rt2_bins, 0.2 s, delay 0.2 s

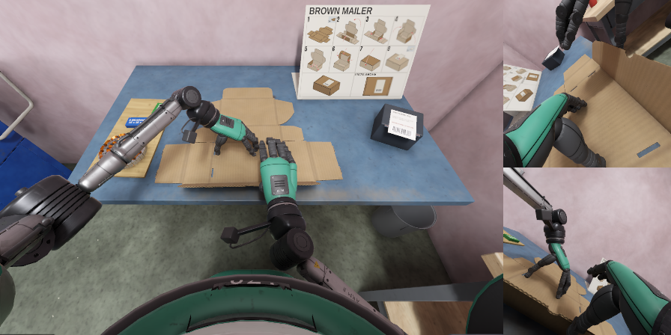R 385 -34 921, 71 5 -70, 70 4 72, 96, tips 17 -13 123, 21 104 125, 4 106 125, -13 107 122, -27 102 104. L 497 50 835, 1 -3 -100, 0 100 -3, 96, tips 15 11 122, 21 -104 125, 1 -109 125, -13 -106 122, -28 -105 102. Base. Head 0 52. Camera 103 1 1335, 56 0 -83, 0 -100 0

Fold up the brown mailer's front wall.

0 149 119 124 125 148 141 28 127 128 128 128 128 128 128 128 128 128 128 128 128 128 128 128 128 128 128 128 128 23 128 128 128 128 128 128 129 129 128 128 128 128 128 128 128 128 128 128 128 128
